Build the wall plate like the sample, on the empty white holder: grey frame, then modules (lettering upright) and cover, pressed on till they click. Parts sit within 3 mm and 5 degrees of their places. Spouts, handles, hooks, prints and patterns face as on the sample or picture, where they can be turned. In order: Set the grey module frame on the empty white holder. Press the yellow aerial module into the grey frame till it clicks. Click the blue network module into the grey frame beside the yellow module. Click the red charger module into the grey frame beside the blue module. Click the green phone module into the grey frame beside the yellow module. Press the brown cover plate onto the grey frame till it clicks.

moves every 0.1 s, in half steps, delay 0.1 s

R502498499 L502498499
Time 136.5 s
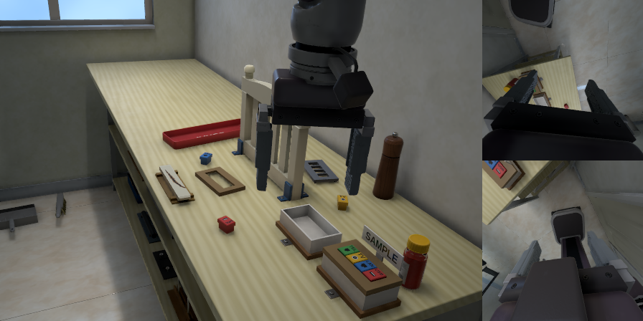C524 R601577367500600500600500496094e630477323 L517560368500600500400500504094e546470315

B500502498
B498506494
B496511489
B495517483
R497498495 B493523477
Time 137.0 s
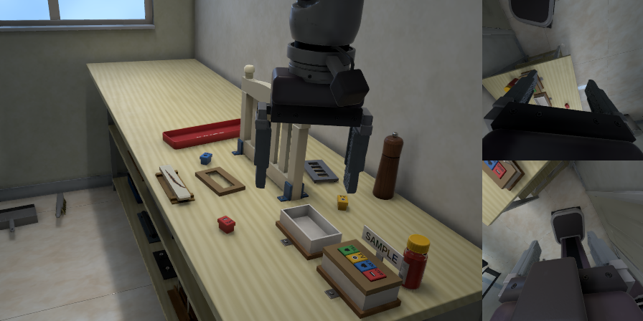C524 R600577366500600500600500493094e627477321 L516559370500600500400500508094e543470315

B492529471
B490534466
B489539461
B488543457
B487548452
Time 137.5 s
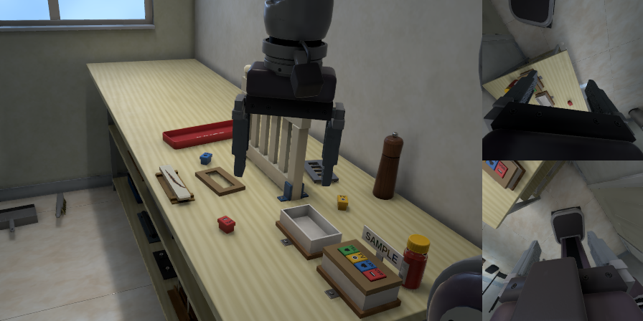C524 R592577362500600500598500480094e613477313 L509559377500600500402500521094e529470319

B486552448
B485557443
B484560440
B484563437
B484565435
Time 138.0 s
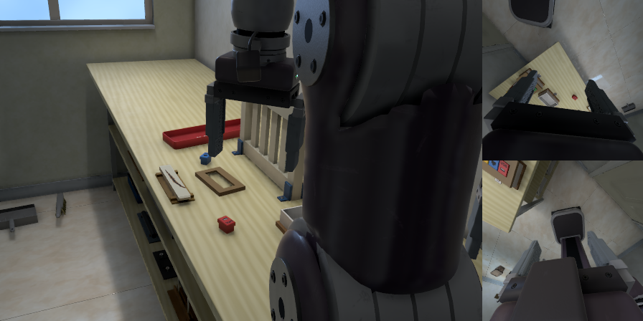C524 R579577357500600500592500461094e594477306 L501559388500600500408500539094e512470326

B483568432
B482570431
B482571430
B482572429
B482572428
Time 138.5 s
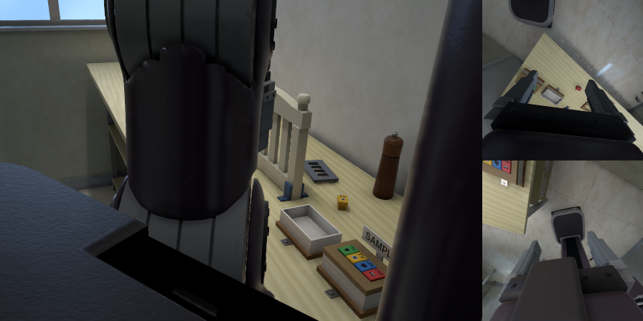C524 R560577355500600500578500437094e557477302 L493559406500600500423500563094e484470346

B482572428
B483571429
B483570430
B483568432
B483567434
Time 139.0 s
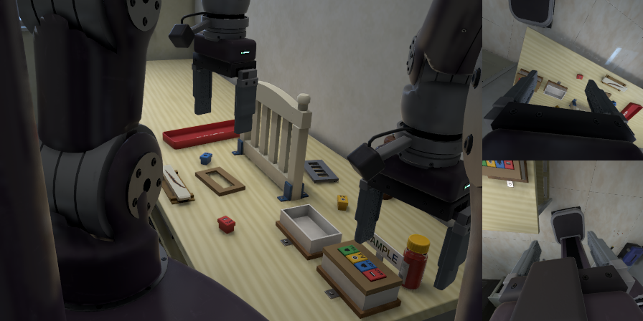C524 R542577358500600500558500419094e525477308 L492559425500600500442500582094e467470370

B484564436
B484561439
B485557443
B486554446
B487550450
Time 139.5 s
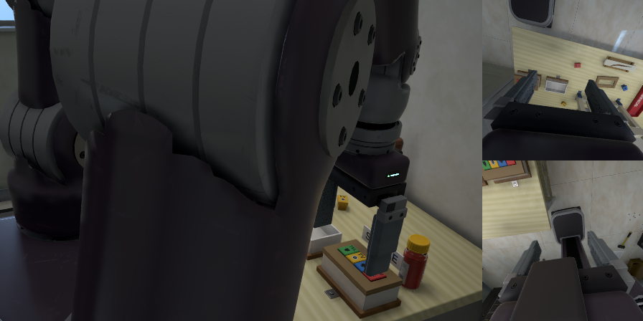C524 R528577365500600500539500408094e501477319 L494559441500600500462500592094e458470392

B487545455
B488540460
B490535464
B492530469
B493525475
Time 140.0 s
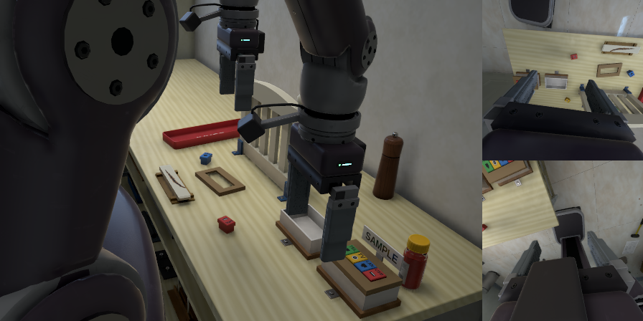C524 R521577370500600500526500403094e488477328 L497559450500600500475500597094e455470405

B494519481
B496513487
B498508492
B499503496
B497502494
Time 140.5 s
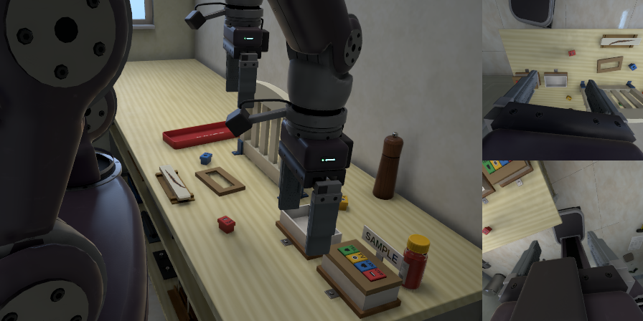C524 R518577372500600500520500402094e482477333 L499559454500600500480500598094e454470413

L499498498 B495505488
B492510480
B488514472
B485517464
B483520457
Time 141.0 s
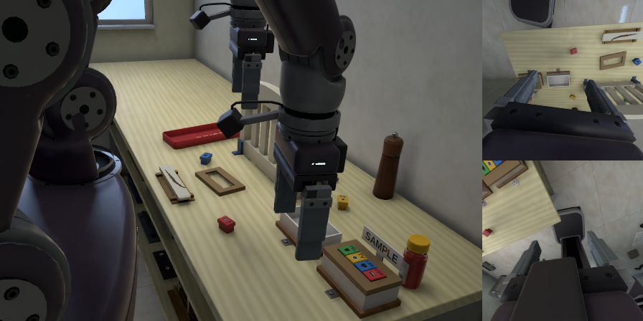C524 R515577370500600500513500401094e477477333 L501560453500600500487500599094e453470414

B481523450
B478526444
B476529439
B475532434
B473534429
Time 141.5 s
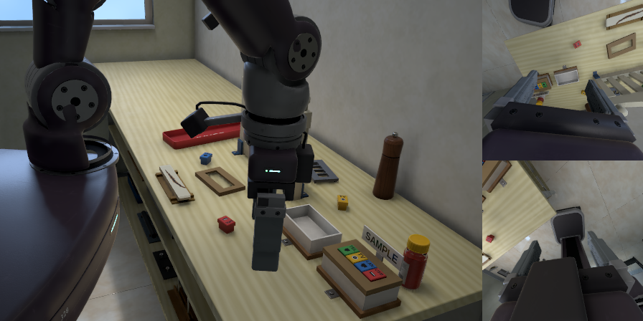C524 R502577364500600500490500400094e456477338 L508559448500600500510500599094e453470422

B471536425
B470537422
B470539419
B469540417
B469541416
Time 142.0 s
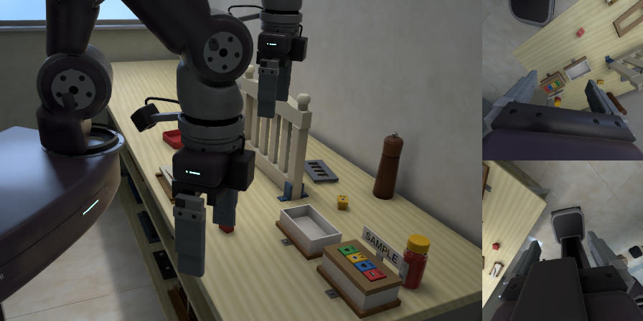C524 R487577361500600500464500407094e438477347 L514559441500600500536500593094e454470430

B469541416
B468540416
B468539417
B470539419
B471538422
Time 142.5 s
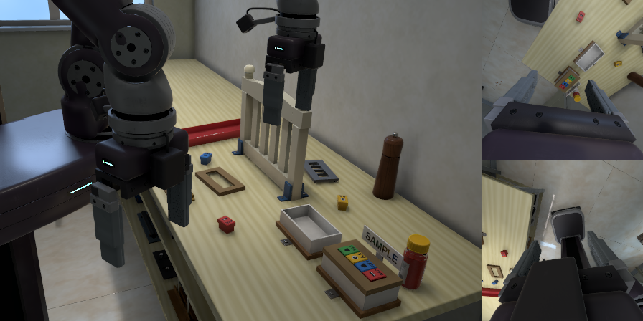C524 R466577364500600500435500424094e414477369 L519559430500600500566500576094e460470440

B471536425
B472534429
B475532433
B477530438
B478527444
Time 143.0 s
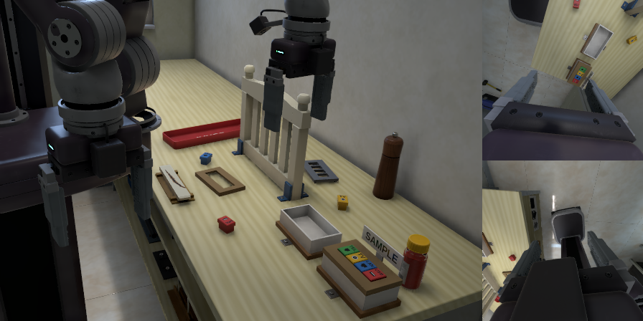C524 R454577371500600500419500442094e404477386 L521559421500600500582500558094e465470445

B480523450
B483520456
B486517463
B488514471
B491510478
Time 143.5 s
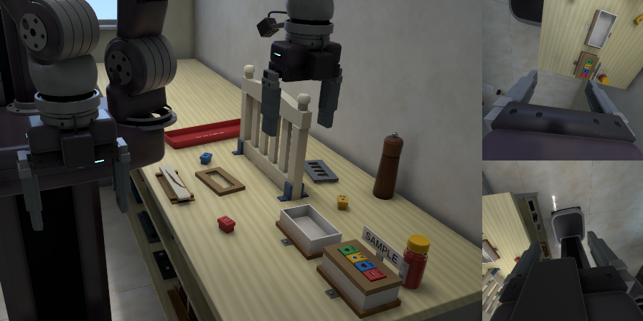C524 R446577377500600500410500457094e399477403 L521559415500600500591500542094e470470449

B494506486
B497503493
hold
hold
hold
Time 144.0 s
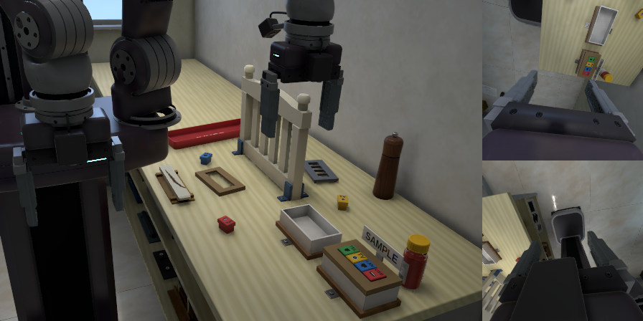C524 R444577378500600500408500460094e399477405 L520559414500600500592500540094e471470449

hold
hold
hold
hold
L504502507
L515506516
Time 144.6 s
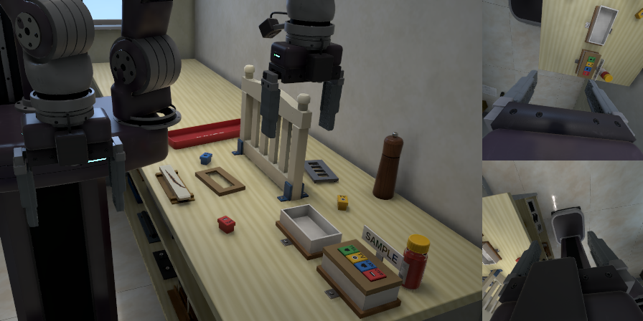C524 R444577378500600500408500460094e399477405 L520560414500600500592500540094e471470449

L530514530
L545524544
L562532559500502500500
L574538568
L580540574500504498500
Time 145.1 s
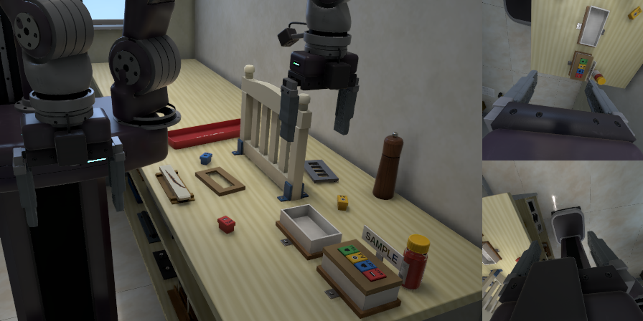C524 R444577378500600500408500460094e399477405 L531565423500600499592501539094e478472449

L582540576500506498500
L582542576500506498500
L582542576502506499500
L579542578503506497500
L577544581501506496500
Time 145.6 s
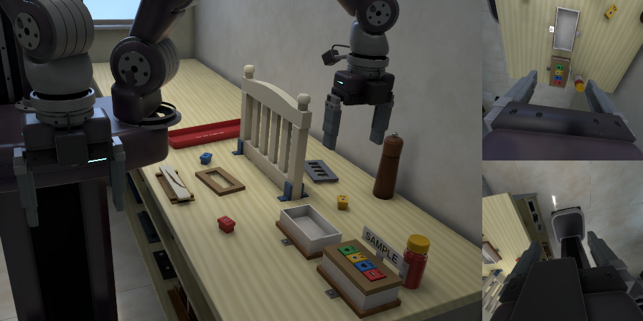C524 R444577378500600500408500460094e399477405 L556577444499600499594501534094e501483455

L567544587500506498500
L559546593500506498500
L545546600500506498500
L531546605503506497500
L514546609503506497500
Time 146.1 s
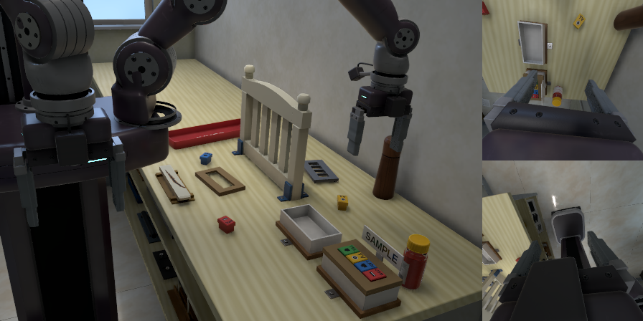C524 R445577378500600500408500460094e398477405 L572590469499600499596501529094e515496467

L501546612500506498500
L488544613500506498500
L478542612502506499500
L472542611502506499500
L472542611500506498500
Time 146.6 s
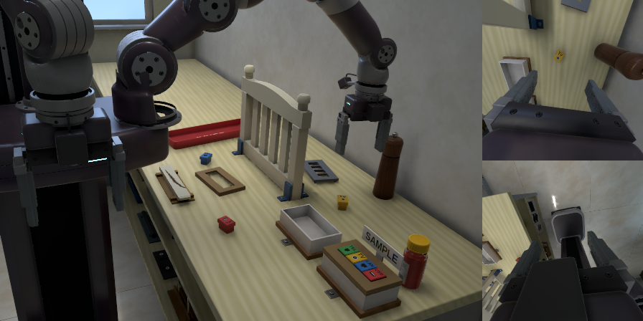C524 R444577378500600500408500460094e398477405 L572601495500600499597500524094e518504480

L471542608500506500500
L471542608502506500500
L472544604
L474544597502504499500
L478540579
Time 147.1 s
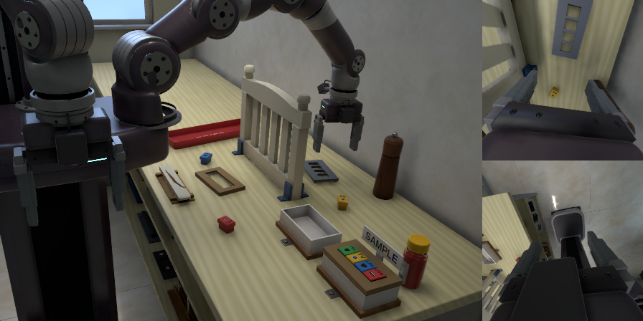C524 R444577378500600500408500460094e398477405 L564615527500600499598500519094e516517501

L483534560
L487528542
L491524527
L495520513
L499514506
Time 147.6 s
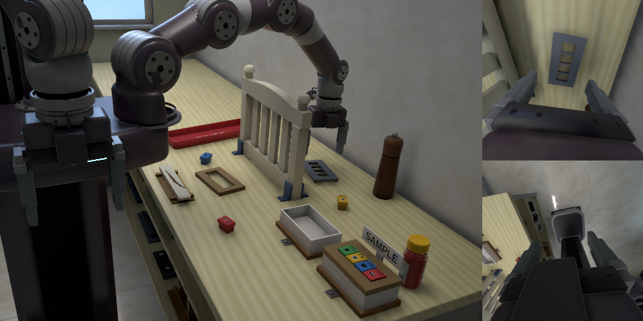C524 R444577378500600500408500460094e398477405 L561623539500600499598500518094e515525507

L500510502
L498504500
hold
L499498498
hold
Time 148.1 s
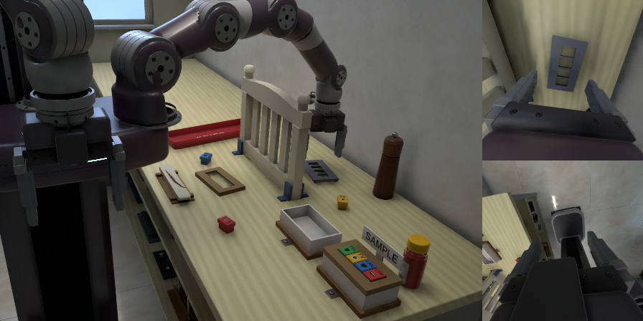C524 R444577378500600500408500460094e398477405 L561625540500600500598500518094e515527507

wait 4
L496496499
hold
hold
L499496498
hold
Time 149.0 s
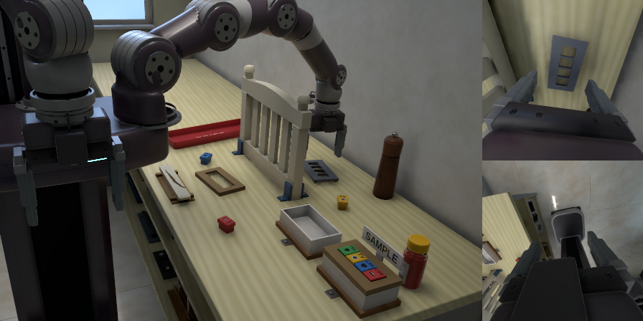C524 R444577378500600500408500460094e398477405 L561625540500600500598500518094e515527507

L498498500
L498504501
L499512504
L500524508
L500536510
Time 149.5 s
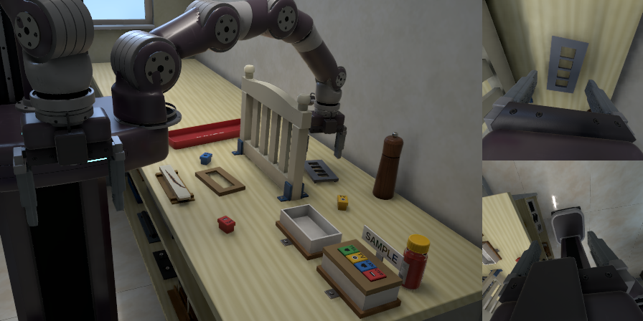C524 R444577378500600500408500460094e398477405 L561627541500600500598500518094e515528508

L500538508
L499536504500498500500
L500528502
L498518500
L498510500
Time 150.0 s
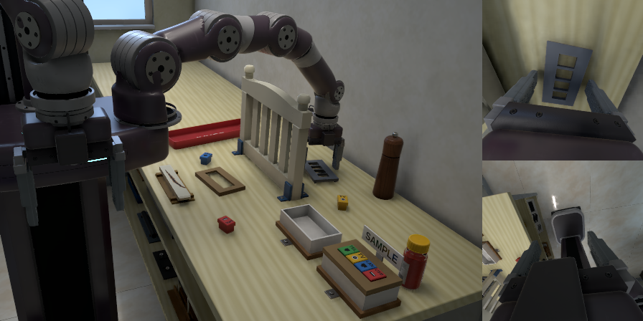C524 R444577378500600500408500460094e398477405 L562637543500600500598500519094e516538509

L499504498
L499502498
hold
hold
hold
L498496500500500500460
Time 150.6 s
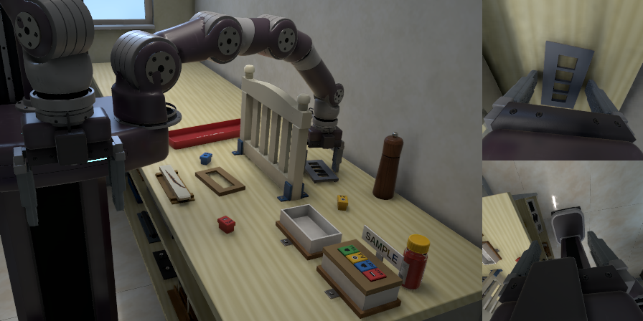C524 R444577378500600500408500460094e398477405 L562638543500600500598500519094e517540509

L498496500500500500460
L498498500500500500460
L498498500500500500490
L498494500500500500490
L499484498500500500490
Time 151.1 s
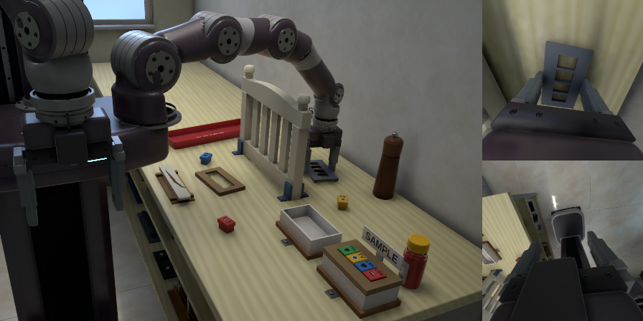C524 R444577378500600500408500460094e398477405 L562638543500600500598500519072e517540509

L500466494
L501446486
L507430471
L517420449500496500500
L522420429500494500500
